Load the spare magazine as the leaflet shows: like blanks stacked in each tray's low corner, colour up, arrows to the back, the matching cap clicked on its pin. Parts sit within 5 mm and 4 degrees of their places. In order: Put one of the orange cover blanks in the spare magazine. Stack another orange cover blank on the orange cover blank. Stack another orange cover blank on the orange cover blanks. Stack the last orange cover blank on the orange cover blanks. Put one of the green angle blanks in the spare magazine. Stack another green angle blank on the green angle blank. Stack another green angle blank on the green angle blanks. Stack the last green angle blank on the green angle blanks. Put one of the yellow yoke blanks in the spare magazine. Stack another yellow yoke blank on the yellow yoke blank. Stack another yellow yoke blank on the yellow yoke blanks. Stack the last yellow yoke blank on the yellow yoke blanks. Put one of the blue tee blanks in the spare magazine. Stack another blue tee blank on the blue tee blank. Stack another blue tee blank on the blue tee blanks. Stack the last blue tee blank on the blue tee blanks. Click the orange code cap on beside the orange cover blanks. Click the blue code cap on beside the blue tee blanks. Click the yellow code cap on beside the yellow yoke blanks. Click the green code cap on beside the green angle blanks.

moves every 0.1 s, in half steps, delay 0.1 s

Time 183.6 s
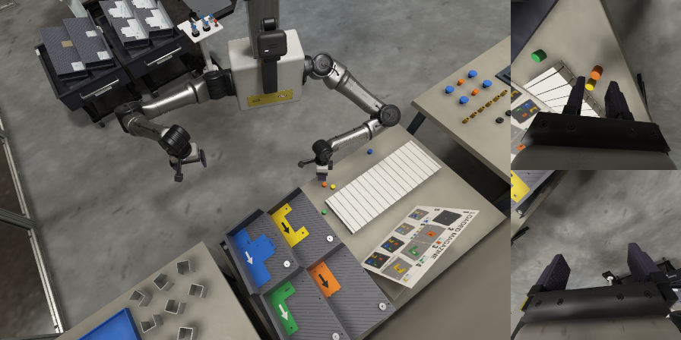C563 R416735375500600500401500485094e356718422 L553826400510595471519527595035e622774448

L495488506497520466500
L495490506499520466500
L494494505499520466500
L494498503497520466500
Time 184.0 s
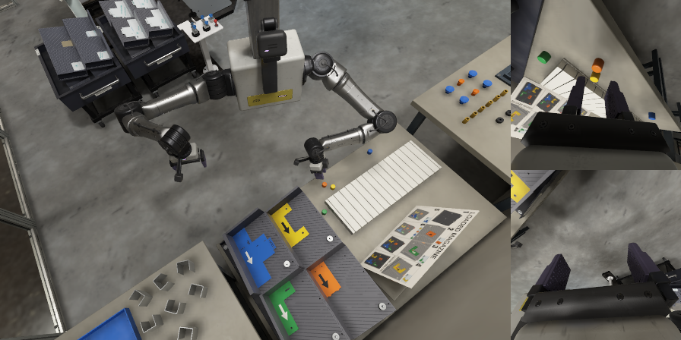C563 R416735375500600500401500485094e356718422 L552824401528590467538521590035e616775441

L498508500497520466500
L502518498499520466500
L506528495499520468500
L505534494497518470500
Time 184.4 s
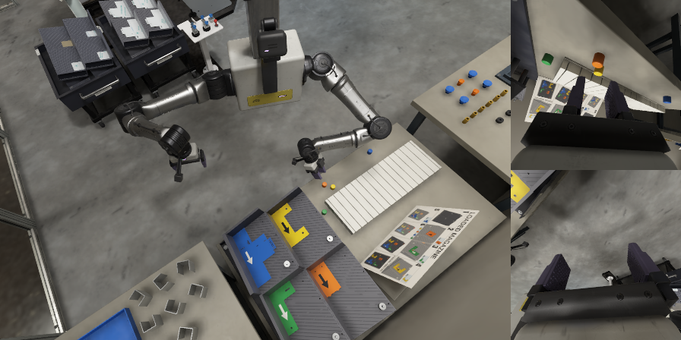C563 R416735375500600500401500485094e356718422 L551826401546579460556509582035e609776434

L505536494498516474500
L505530494498512480500
L504516496
hold
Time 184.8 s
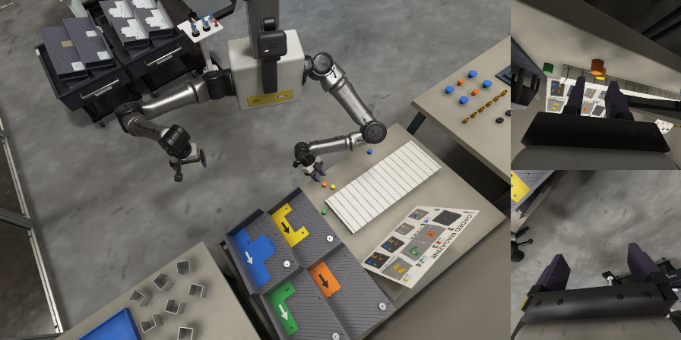C563 R416735375500600500401500485094e356718422 L552832400554570454565500576035e606778432

hold
L511516493
L523534482e510494505
L532540475502500500500
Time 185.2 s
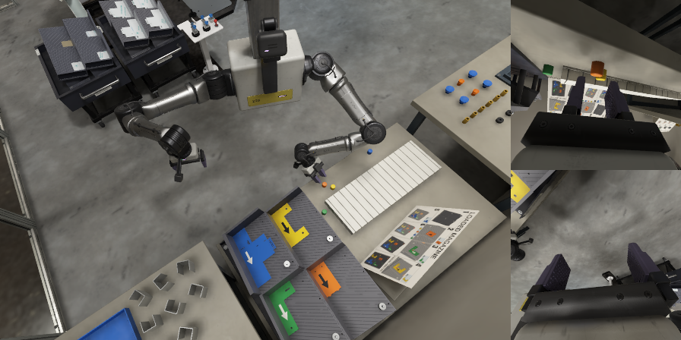C563 R416735375500600500401500485094e356717422 L554835399554571454565500576035e607778432

L530534475502500500465
L517522484
L504512496
hold
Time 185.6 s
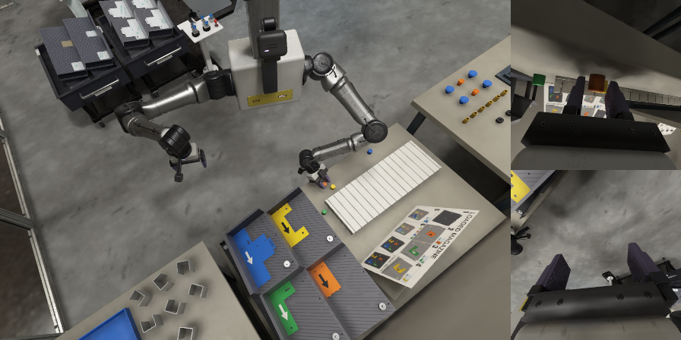C563 R416735375500600500401500485094e356717422 L559841395554571454565499576035e608778433

hold
hold
hold
hold
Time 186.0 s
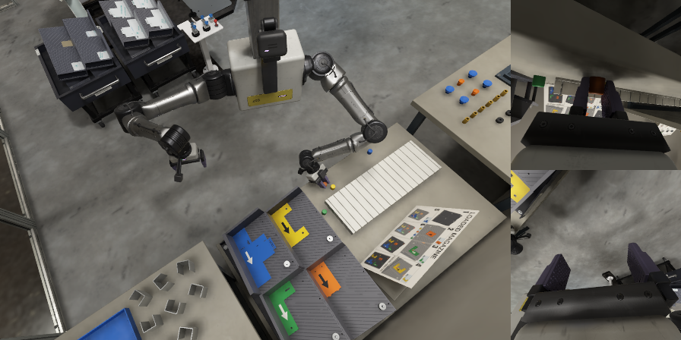C563 R416735375500600500401500485094e356717422 L559841395554571454565499576023e608778433

hold
L493484509
L483464516
L479438518
L483420514
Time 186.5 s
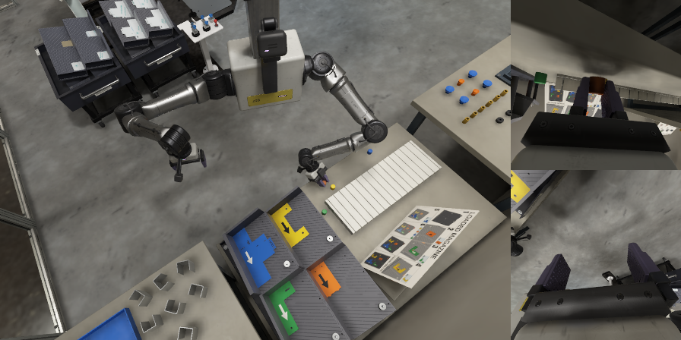C563 R416735375500600500401500485094e356717422 L556836397554571454565499576023e608776432

L491406507500500500500
L498400502e513454483
L502398500e509422467
L502398500e502392454
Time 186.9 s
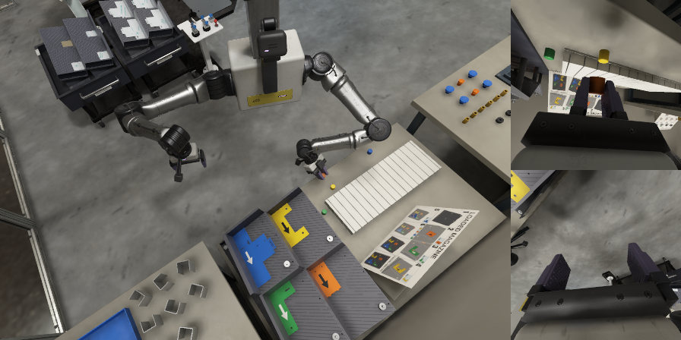C563 R416735375500600500401500485094e356718422 L555819399553571454566500575023e609771430

L500396498e498384456
L500398498e499390468
L500402500e498394478
L500408500e497390484
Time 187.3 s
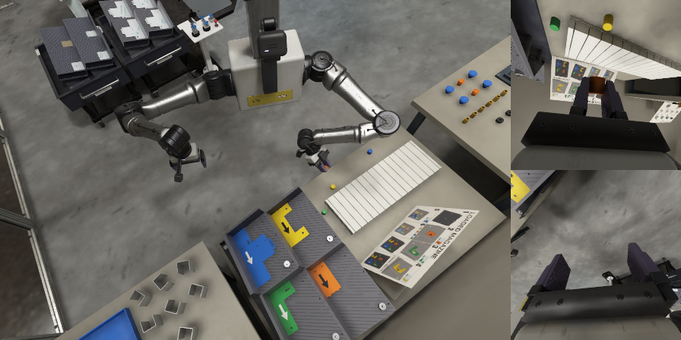C563 R416735375500600500401500485094e356718422 L555798399553571454566500575023e610749422

L500426498e493398491
L500446498e496422496
L500472500e498458500
Le500480500
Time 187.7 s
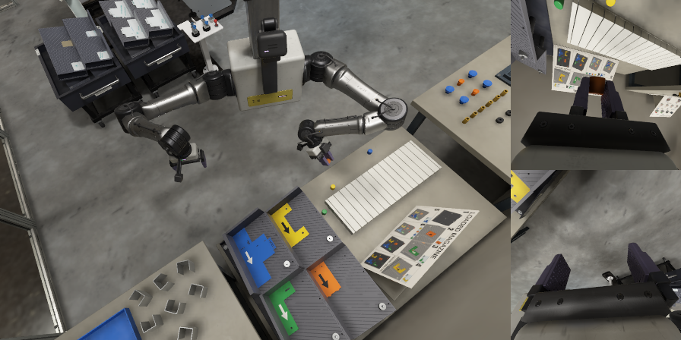C563 R416735375500600500401500485094e356718422 L555782399553571454566500576023e609727420

hold
L500500500
B501499499
B502496494
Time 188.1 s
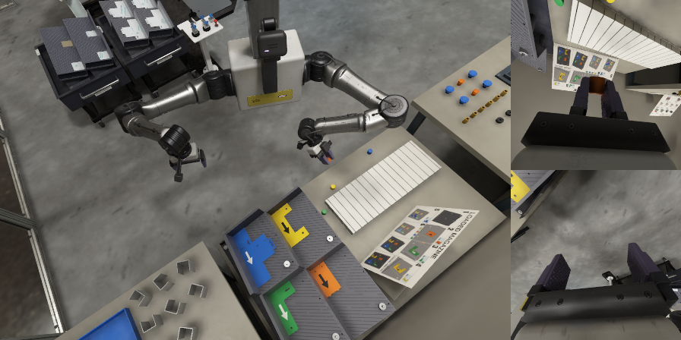C563 R416735375500600500401500485094e356718422 L555781399553571454565500576023e609727420

B505489483
B509480469
B514471456
B519464445
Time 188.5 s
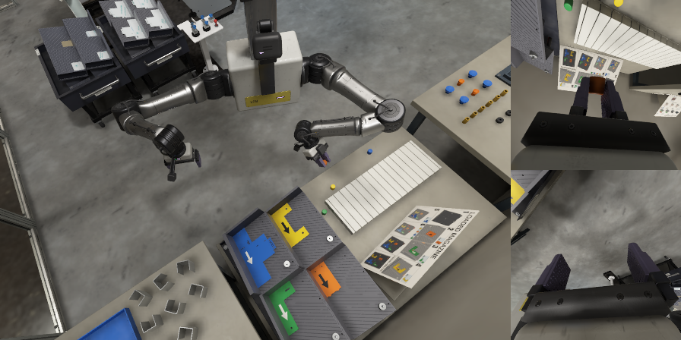C563 R408735376500600500401500489094e349718426 L548781394552571452569499573023e602727413

B524458436
B529454428
B533452422
B537452419
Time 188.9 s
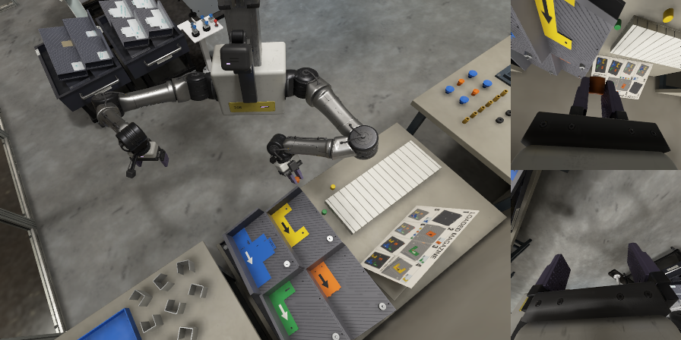C563 R368735382500600500400500509094e317718445 L508782371541571442582500557023e560727374

B540454419
B542457420
B542461423
B541467429
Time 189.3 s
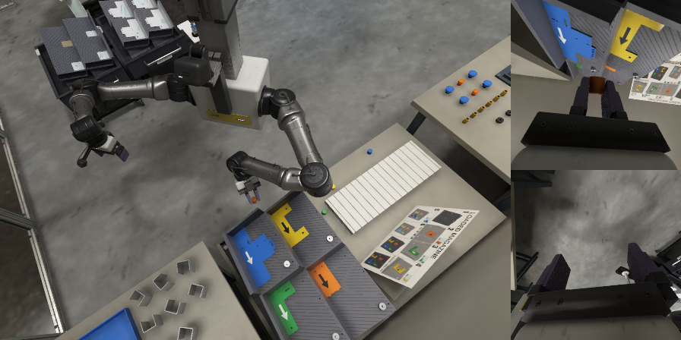C563 R328735393500600500405500532094e294718465 L461781350526571435593500537023e514727341

B538473437
B533479447
B526484458
B518490471
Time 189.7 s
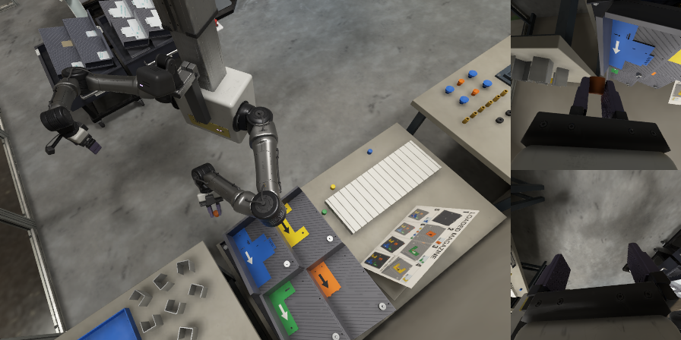C563 R304735403500600500411500546094e284718477 L429781340516571431598500522023e486727325

B510495484
hold
hold
hold
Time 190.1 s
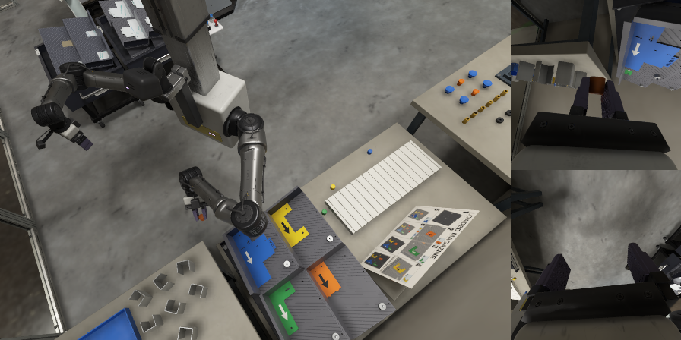C563 R296735407500600500414500551094e280718482 L418781337512571431599500516023e473727319

hold
hold
hold
hold
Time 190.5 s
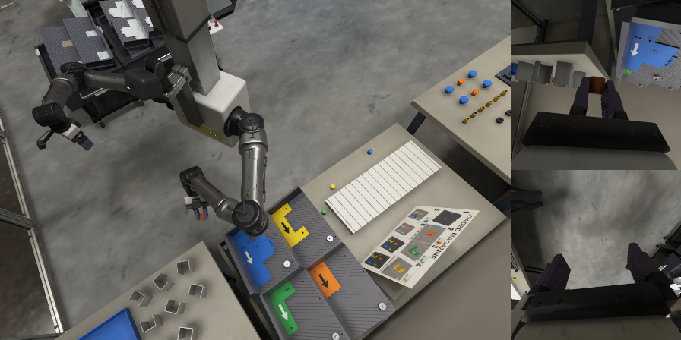C563 R297735407500600500414500551094e281718482 L419781337512571431599500517023e474727319

B499500500
B493504500
B481510500
B466516500
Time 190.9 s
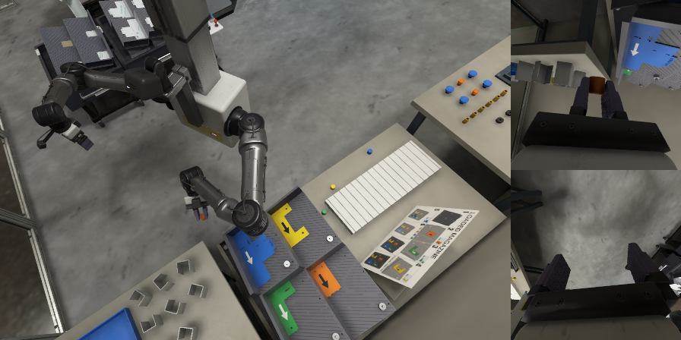C563 R297735408500600500414500551094e281718483 L419781337512571431599500517023e475727320

B454521500
B446525499
B443527499
B445526499
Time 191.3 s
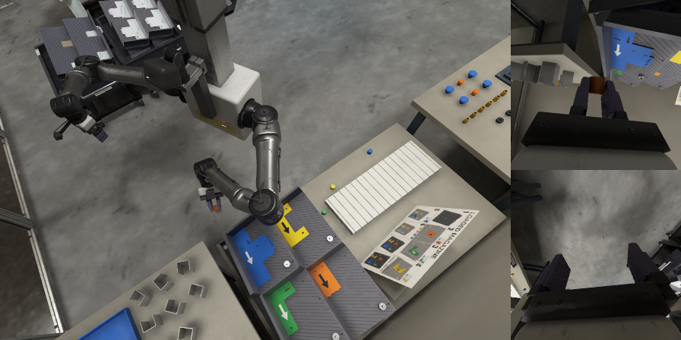C563 R316735420500600500414500551094e302718497 L437782350512571431599500516023e495727334

B452523500
B462518500
B475512500
hold
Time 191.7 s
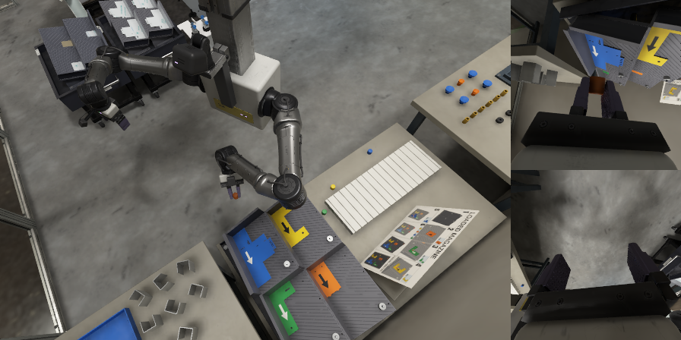C563 R332735431500600500414500551094e315718506 L454782361512571431599499516023e509727343

hold
hold
hold
hold
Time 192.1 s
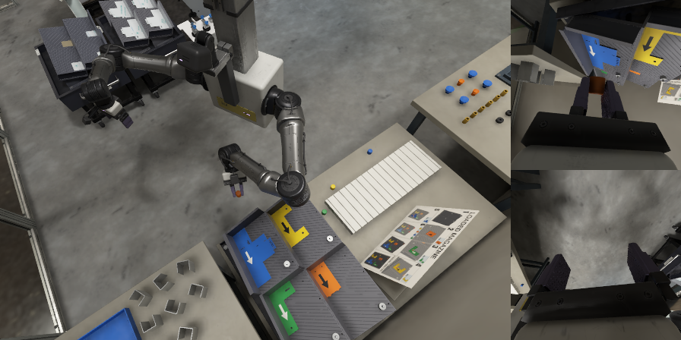C563 R333735432500600500414500551094e318718507 L455781362512571430599500516023e511727344

hold
hold
hold
hold
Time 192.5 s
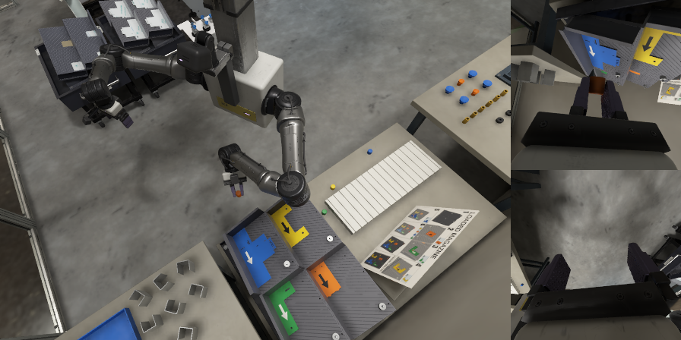C563 R334735432500600500414500551094e318718507 L455781362512571431599500516023e511727344

hold
Re500506498 L500498500e502502500
R500498500e502510496 Le502504502
Re501512494
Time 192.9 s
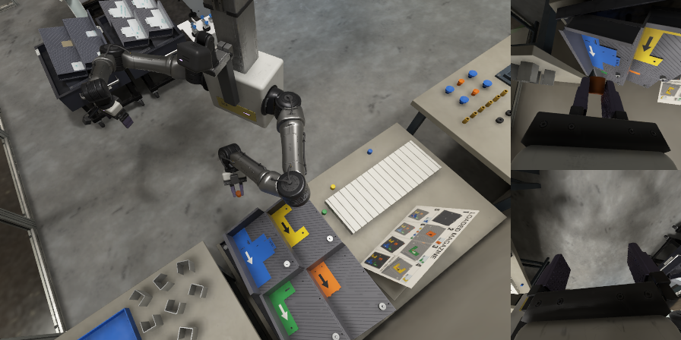C563 R334735432500600500414500551094e318718507 L456781362512571431599500516023e511727344

Re501512494 Le504508502
Re501514494 Le504508502
Re501518492 Le506512501
Re503520490 Le506512503
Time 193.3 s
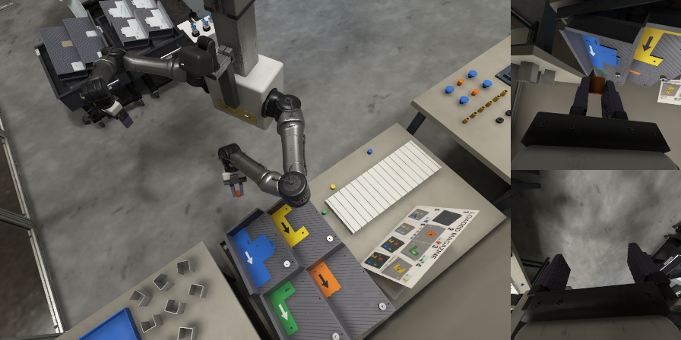C563 R334735432500600500414500551094e318721506 L455781362512571431599500516023e512729344

Re503520490 Le506512503
Re503522490 Le508514503
Re505514492 Le508514505
Re510508497 Le508516505
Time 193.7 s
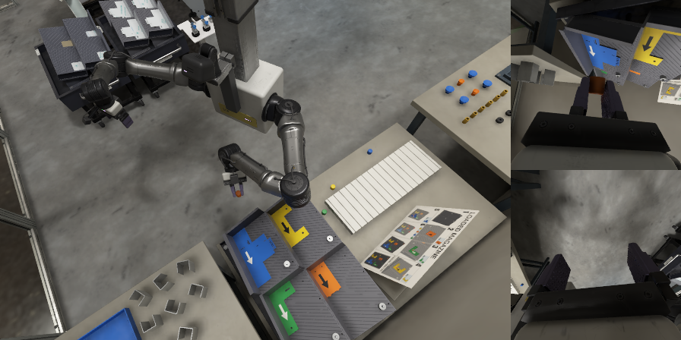C563 R334735432500600500414500551094e319726504 L455781362512571431599500516023e513732345

R500498500e512502499 Le508516505
Re514500503 Le508516505
Re516500503 Le509516507
Re516500503 Le509518507
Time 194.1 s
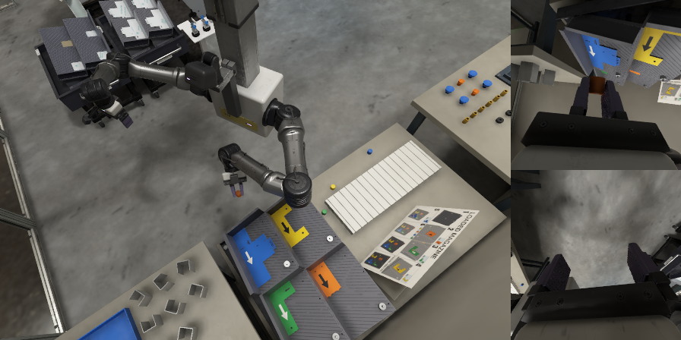C563 R334735432500600500414500551094e321726504 L455781362512571431599500516023e515734346

Re518500502 Le509516507
Re518500502 Le509516509
Re520502502 Le509514509
R500500500e520502502 Le509514511
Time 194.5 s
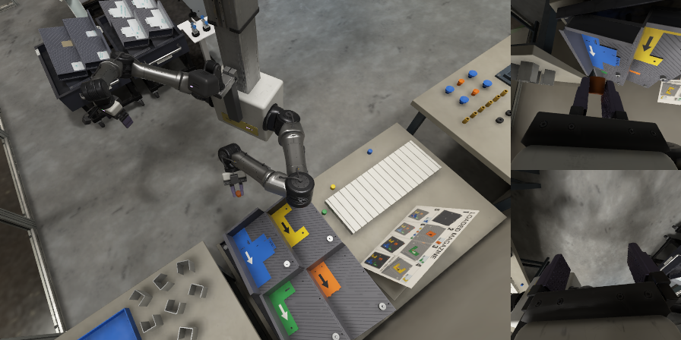C563 R334735432500600500414500551094e324726505 L456781362512571431599500516023e517738348

Re522502500 Le509514511
Re522504500 Le509514511
Re522504500 Le509514511
Re522504498 Le509514511
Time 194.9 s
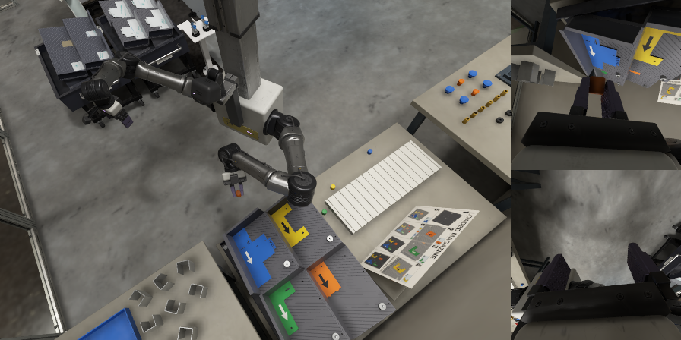C563 R334735432500600500414500551094e329727505 L455781362512571431599500516023e518741350

R500502500e522506498 Le509514511
Re520504498 L500502500e507512509
Re516502499 Le505510508
Re512500499 Le505508506
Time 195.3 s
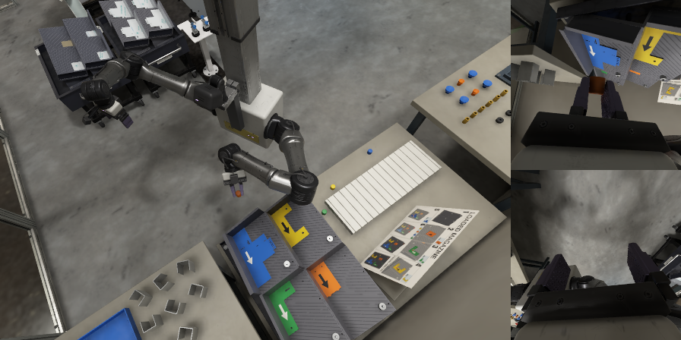C563 R334735432500600500414500551094e333728504 L456781362512571431599500516023e520744352

hold
Re506502499 Le502504502
hold
hold
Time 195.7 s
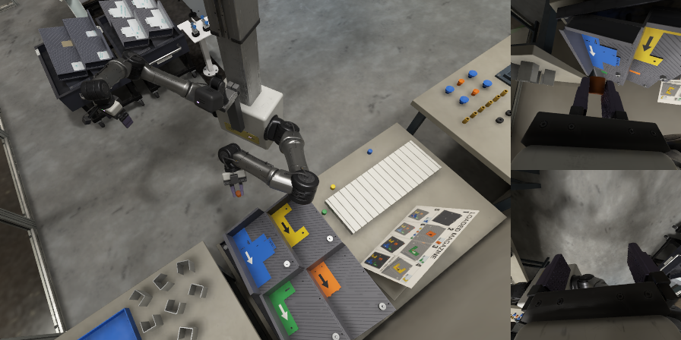C563 R334735432500600500414500551094e335728504 L455781362512571431599500516023e521745353

hold
hold
L519502484500498500500e529494508
L541502468500496500500e562490515
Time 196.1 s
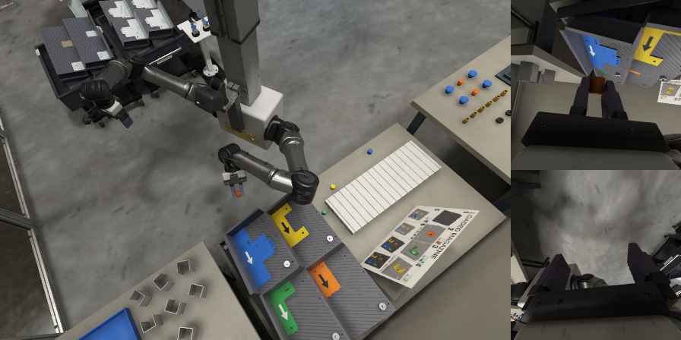C563 R334735432500600500414500551094e335728504 L456782361512571431599500517023e522744354

L566500450500494500500e595486528
L581500439500494500500e609500531
L588502430500492500500e615524528
L590502428500492500500
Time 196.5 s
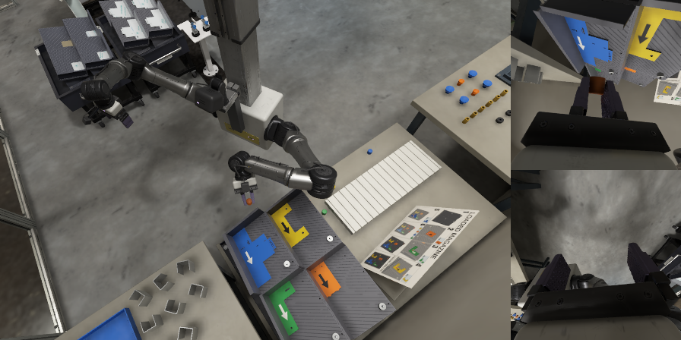C563 R334735432500600500414500551094e335728504 L470782351515571431598500520023e538743358

L590502428500492500500
L592500428498492500500
L592500428498490500500
L592502428498490500500
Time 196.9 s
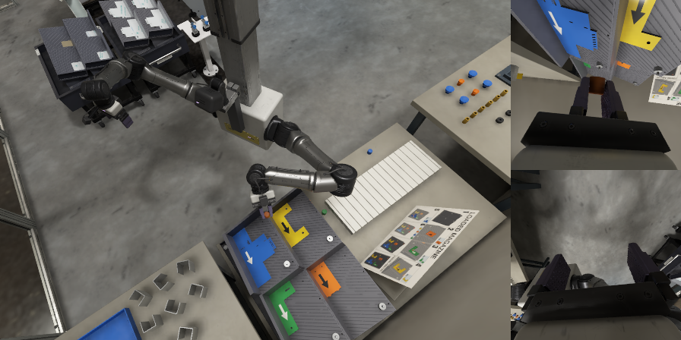C563 R334735432500600500414500551094e335728504 L490782334519571432596500527023e563758365

L592502428500492498500e567550536
L590500428500492498500e557544535
L590500428498492500500e549544534
L590500426498492500500
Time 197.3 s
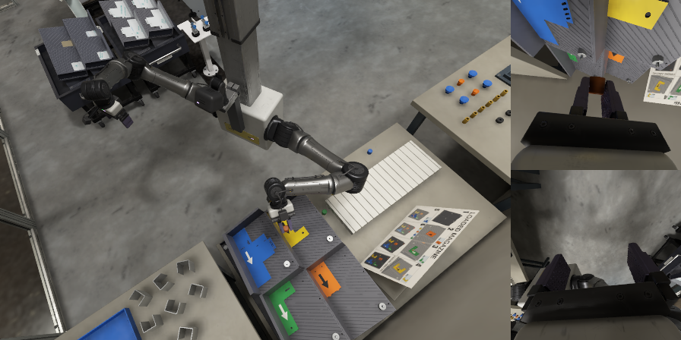C563 R334735432500600500414500551094e335728504 L509782320523571434595500532023e575767372

L592500426498492500500
L592500428498492500500
L592502428498490500500
L590500428500490498500
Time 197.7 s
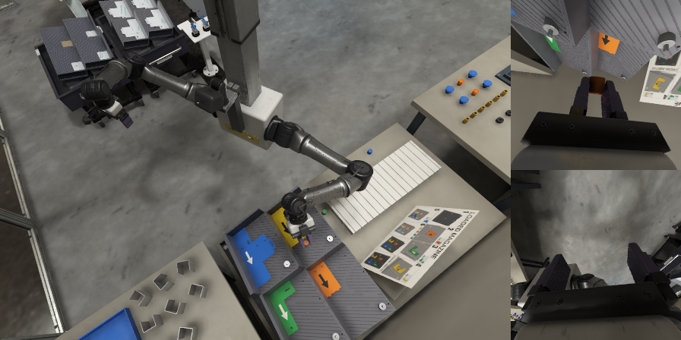C563 R334735432500600500414500551094e335728504 L526783307526571435593500537023e580774376

L590500426500492498500
L590498426498492500500
L590500428498492500500
L590500428498492500500
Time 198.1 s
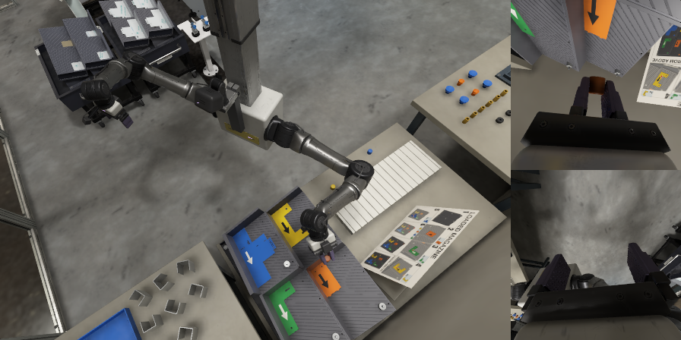C563 R334735432500600500414500551094e335728504 L547783290531571437590500543023e583777378

L590500426498492500500e491486493
L588500426498492500500
L588502426498492498500
L588512428500492498500
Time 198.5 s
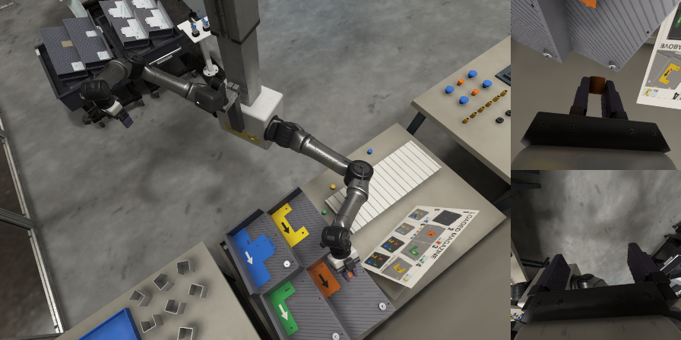C563 R334735432500600500414500551094e335728504 L566784276534571438588500548023e580775376

L586522428498492500500
L584530430498492500500
L581540435498492500500
L571544440498492500500
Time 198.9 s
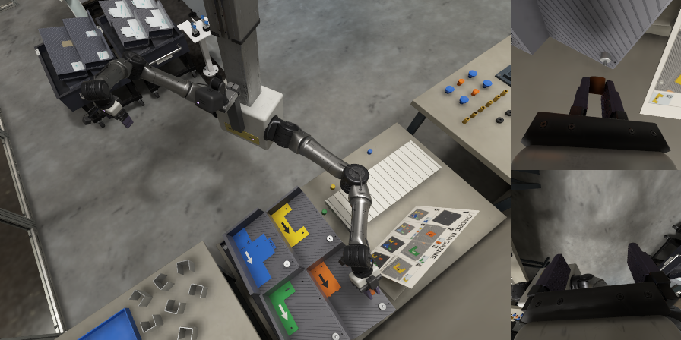C563 R334735432500600500414500551094e335728504 L582789263537571440585500553023e576773371

L556540451
L539530464498496498500
L518518480
L503506492
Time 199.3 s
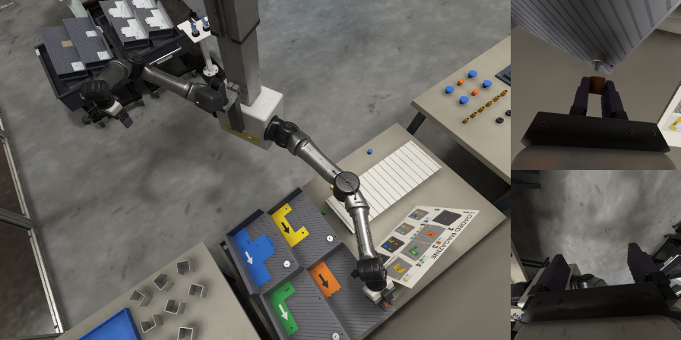C563 R334735432500600500414500551094e335728504 L593797254540570441583500556023e565773363

hold
hold
hold
L498500498
L498502496
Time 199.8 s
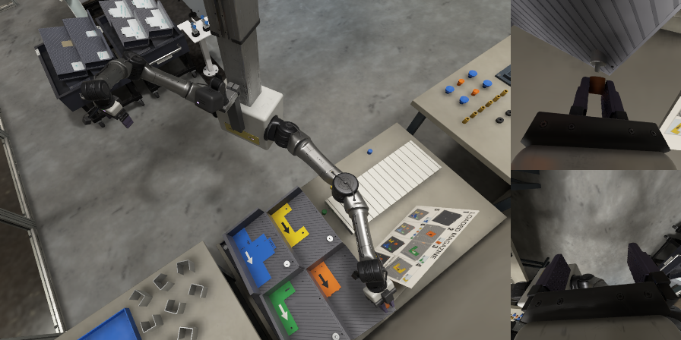C563 R334735432500600500414500551094e335728504 L593797254540570441583500556023e565773362

L499502494502500502500
L500506496
L500510498
L500514500
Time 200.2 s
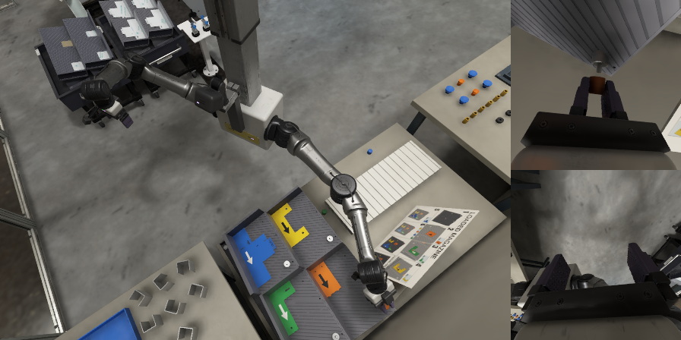C563 R334735432500600500414500551094e335728504 L593798253539571442583500556023e563773361

L500514500
L500512500
hold
hold
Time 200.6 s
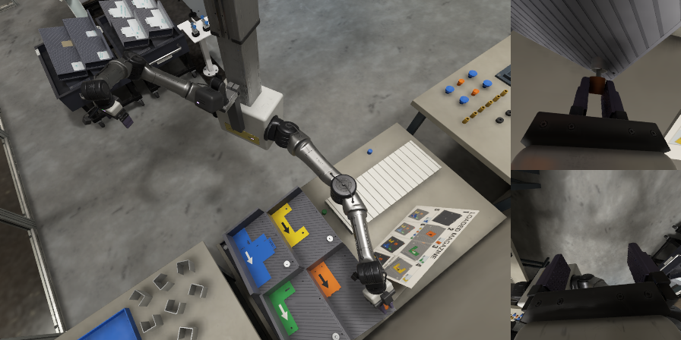C563 R334735432500600500414500551094e335728504 L593800253539571442583500556023e563774361

hold
hold
L498508500
L498516500
